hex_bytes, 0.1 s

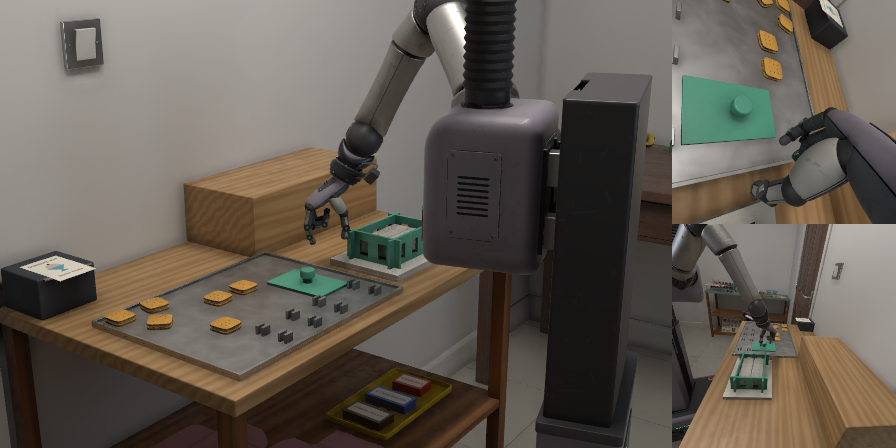R -21 542 1654, 14 99 1, -99 14 -8, 32, tips 12 9 105, 12 69 106, 6 36 62, -8 34 55. Base. Camera 1421, 0 30 95, 100 1 0

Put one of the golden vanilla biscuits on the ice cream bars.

8358C481A7D97DE7239B2800800800800800800800800800800800800800800800
